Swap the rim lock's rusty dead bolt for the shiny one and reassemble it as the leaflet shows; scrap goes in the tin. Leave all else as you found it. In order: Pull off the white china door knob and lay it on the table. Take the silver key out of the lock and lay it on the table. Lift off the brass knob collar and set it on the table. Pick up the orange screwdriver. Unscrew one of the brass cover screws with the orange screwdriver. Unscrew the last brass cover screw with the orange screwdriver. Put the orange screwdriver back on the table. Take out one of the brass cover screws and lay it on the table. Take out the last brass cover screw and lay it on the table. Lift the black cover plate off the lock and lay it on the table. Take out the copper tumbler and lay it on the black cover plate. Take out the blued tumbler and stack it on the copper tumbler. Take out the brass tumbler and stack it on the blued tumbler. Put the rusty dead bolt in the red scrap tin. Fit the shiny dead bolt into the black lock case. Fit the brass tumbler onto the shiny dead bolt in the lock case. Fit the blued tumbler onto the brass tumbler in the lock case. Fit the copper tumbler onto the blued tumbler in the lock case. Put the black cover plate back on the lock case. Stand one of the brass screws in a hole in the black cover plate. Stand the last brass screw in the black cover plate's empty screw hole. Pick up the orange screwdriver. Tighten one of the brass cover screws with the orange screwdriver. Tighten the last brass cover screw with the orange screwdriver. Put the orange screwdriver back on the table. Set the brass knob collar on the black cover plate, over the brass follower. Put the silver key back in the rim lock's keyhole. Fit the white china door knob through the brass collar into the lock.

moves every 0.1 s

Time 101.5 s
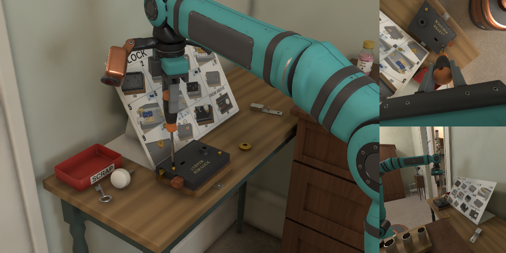C530 R490630491500600500534500406031

R502498502500572500500
R503498502500572500500
R503498502501571500500
R503499502501571500500
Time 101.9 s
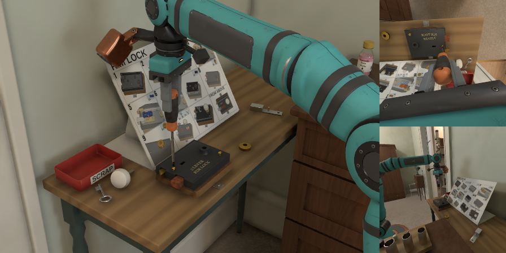C530 R490630493500600499446500416031

R504499501501572500500
R504499500500572500500
R504498499500572500500
R504498499500572500500
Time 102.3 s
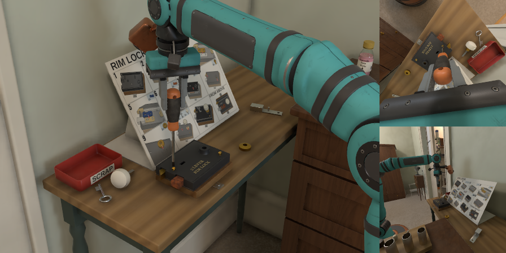C530 R491630493499600499402499481031

R504498498500572499500
R504499498500572499500
R503500497500572499500
R503502497500572500500
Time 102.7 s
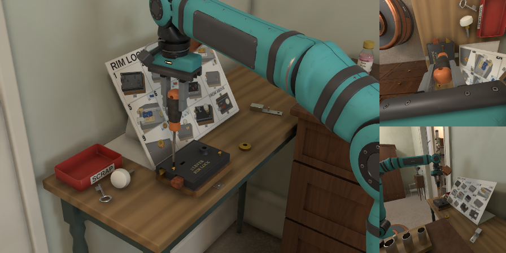C530 R492630492500600500419500559031

R502503496500572500500
R502503496500572500500
R501502496500572499500
R500501496499572500500
